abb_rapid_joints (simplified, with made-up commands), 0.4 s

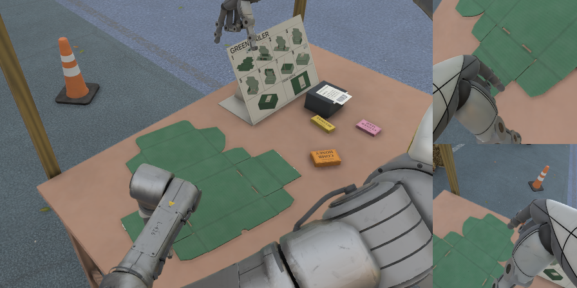R joints 85 56 -61 90 -95 76 -121, 648 -93 469, -21 28 -94, 98 1 -21, 74, tips 9 -10 133, 17 112 134, 6 47 81, -11 44 72. L joints 34 57 -58 116 50 -75 42, 512 265 100, -41 16 -90, -84 33 44, 50, tips 11 -6 134, 16 -96 135, 7 -47 81, -11 -43 71. Torso joints 840. Base. Camera 24 559 938, 54 -51 -67, -69 -73 0
T_ROB_R: MoveAbsJ [84.7,56.0,-60.7,90.0,-95.1,75.9,-120.7], v10, fine, tool0;
T_ROB_R: g_MoveTo 73.7;
T_ROB_R: Set_thumb [8.7,-10.1,133.0];
T_ROB_R: Set_index [16.8,112.3,133.9];
T_ROB_R: Set_middle [6.4,47.3,80.5];
T_ROB_R: Set_ring [-10.8,43.7,71.5];
T_ROB_L: MoveAbsJ [33.7,56.9,-57.9,116.4,50.1,-74.8,41.5], v10, fine, tool0;
T_ROB_L: g_MoveTo 49.9;
T_ROB_L: Set_thumb [11.2,-5.7,134.1];
T_ROB_L: Set_index [16.3,-96.3,135.4];
T_ROB_L: Set_middle [6.8,-47.3,80.7];
T_ROB_L: Set_ring [-10.7,-43.4,71.3];
Set_torso [840.3];
Set_base [0.0,0.0,0.0];

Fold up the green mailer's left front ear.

T_ROB_R: MoveAbsJ [71.4,52.6,-61.5,88.3,-70.5,57.5,-106.0], v300, fine, tool0;
T_ROB_R: Set_thumb [8.8,-9.9,133.1];
T_ROB_R: Set_middle [6.4,47.3,80.4];
T_ROB_R: Set_ring [-10.8,43.7,71.4];
T_ROB_L: MoveAbsJ [33.8,57.0,-57.8,116.6,50.3,-74.9,41.6], v10, fine, tool0;
T_ROB_L: g_MoveTo 49.8;
T_ROB_L: Set_thumb [11.1,-5.9,133.9];
T_ROB_L: Set_index [16.4,-96.5,135.4];
T_ROB_L: Set_middle [6.8,-46.8,80.5];
T_ROB_L: Set_ring [-10.7,-43.5,71.1];
Set_torso [838.9];
Set_base [0.0,-0.1,0.0];
